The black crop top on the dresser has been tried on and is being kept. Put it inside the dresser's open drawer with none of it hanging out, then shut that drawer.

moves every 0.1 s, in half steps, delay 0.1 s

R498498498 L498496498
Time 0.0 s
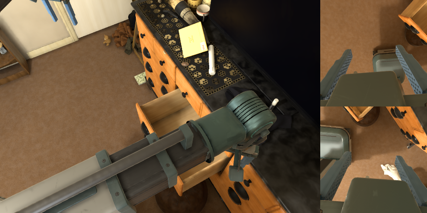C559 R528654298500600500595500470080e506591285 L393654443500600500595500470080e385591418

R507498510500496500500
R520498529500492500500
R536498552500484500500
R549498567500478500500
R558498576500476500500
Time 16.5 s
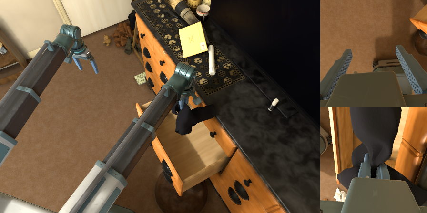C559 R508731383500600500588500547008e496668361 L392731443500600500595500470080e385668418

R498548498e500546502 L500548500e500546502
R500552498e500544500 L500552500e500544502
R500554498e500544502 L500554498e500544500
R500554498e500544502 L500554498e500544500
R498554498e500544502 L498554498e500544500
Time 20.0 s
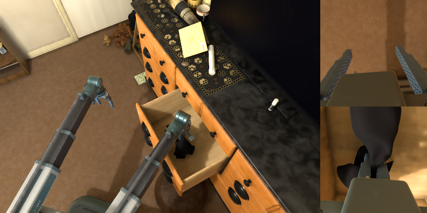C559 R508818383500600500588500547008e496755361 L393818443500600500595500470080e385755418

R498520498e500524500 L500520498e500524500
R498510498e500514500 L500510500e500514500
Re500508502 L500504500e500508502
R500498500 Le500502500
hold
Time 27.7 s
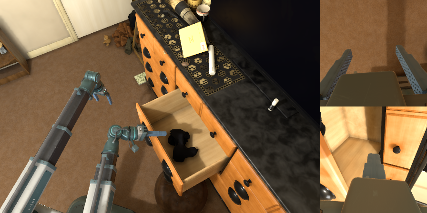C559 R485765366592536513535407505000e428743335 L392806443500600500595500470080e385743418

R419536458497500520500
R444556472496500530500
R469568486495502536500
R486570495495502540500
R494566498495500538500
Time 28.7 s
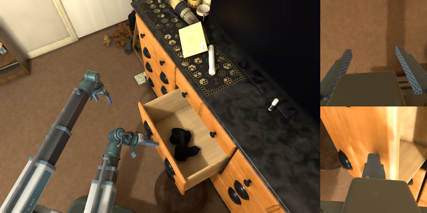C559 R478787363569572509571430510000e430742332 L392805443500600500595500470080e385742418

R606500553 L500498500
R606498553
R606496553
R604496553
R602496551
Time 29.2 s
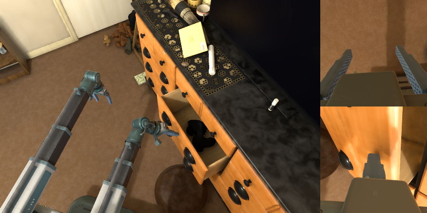C559 R507788378569572509571431509000e457743349 L392805443500600500595500470080e385743418

R596496547
R585496542
R567496533
R550496524
R535496518
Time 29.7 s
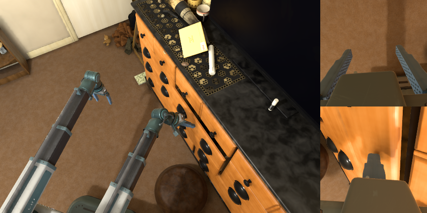C559 R525788388569572509571431509000e472743359 L392805443500600500595500470080e385743418

R527496512
R519496509
R514496505 L502496500
hold
hold
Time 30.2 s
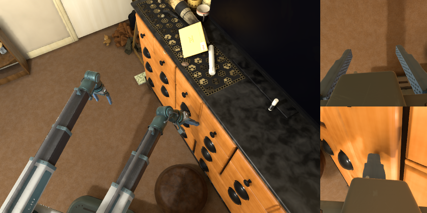C559 R530788390569572509571431509000e477743362 L392805443500600500595500470080e385743418

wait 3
R483496489
R456496477500500500540
R425494461500500500540 L498496498
R409494454500500500540
R408494452500500500540
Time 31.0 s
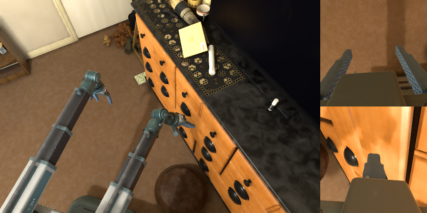C559 R519788385569572509571430509002e465743354 L392806443500600500595500470080e385743418

R417496456500500500540
R437496466500500500540
R458498477500500500540
R479498489500500502528
hold
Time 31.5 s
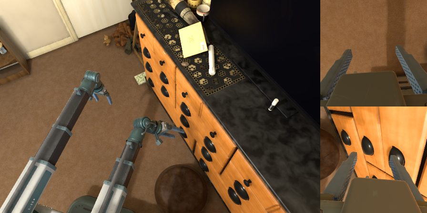C559 R503788376569572510571430510067e453743346 L392806443500600500595500470080e385743418

hold
R500496500500500500500
hold
hold
hold
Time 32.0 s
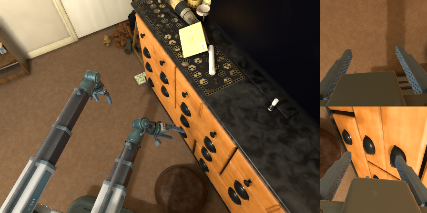C559 R502788376569572510571430509080e452743346 L392806443500600500595500470080e385743418

hold
hold
hold
hold
hold
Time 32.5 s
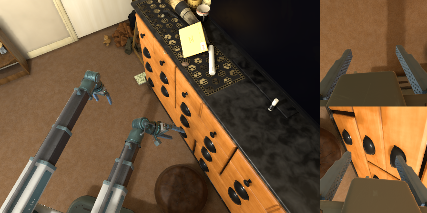C559 R502788376569572510571430509080e452743346 L392806443500600500595500470080e385743418

done
